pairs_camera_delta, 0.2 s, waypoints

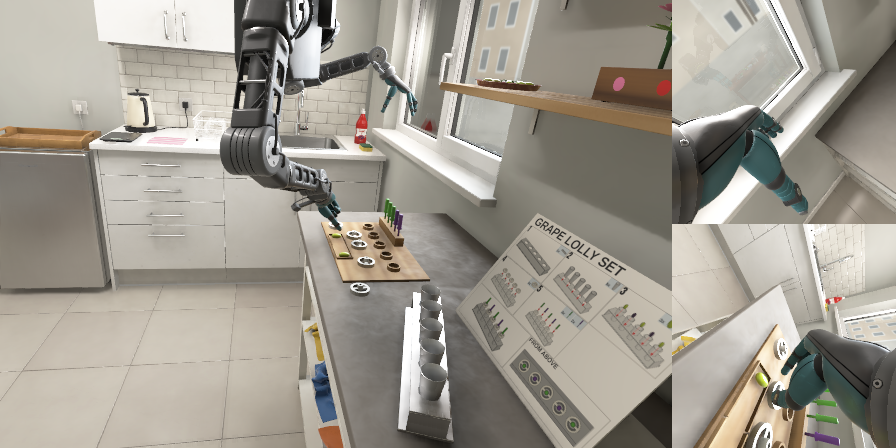R 3 1 1330, 51 76 40, -17 -37 91, 16, tips 15 25 124, 15 68 125, 6 44 74, -10 40 65. L 247 -448 1624, -8 92 37, -98 -14 12, 96, tips 15 12 123, 21 -106 124, 4 -106 125, -13 -107 122. Base. Camera 553, 8 -92 -37

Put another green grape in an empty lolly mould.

R: position x=+0 y=+1 z=+0 rotation rx=+0.1 ry=+0.0 rz=+0.1 grip=-1 thumb thumb_x=+0 thumb_y=+1 thumb_z=+0 index index_x=+0 index_y=+0 index_z=+0 middle middle_x=+0 middle_y=+0 middle_z=+0 ring ring_x=+0 ring_y=+0 ring_z=+0 | L: position x=+0 y=+0 z=+0 | base forward=+0 left=+0 turn_left=+0.0
